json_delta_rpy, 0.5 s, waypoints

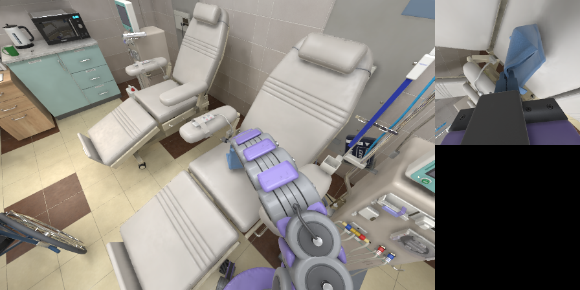R 703 293 885, 61 14 -78, -76 -19 -63, 6. Base. Head 22 48. Camera 48 174 1625, 62 25 -75, 38 -93 0

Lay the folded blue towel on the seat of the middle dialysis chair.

{"arm": {"position": {"x": -124.4, "y": -35.9, "z": -147.3}, "rotation": {"roll": -3.2, "pitch": 15.7, "yaw": 1.8}}, "base": {"forward": 0.1, "left": 0.0, "turn_left": 0.0}}
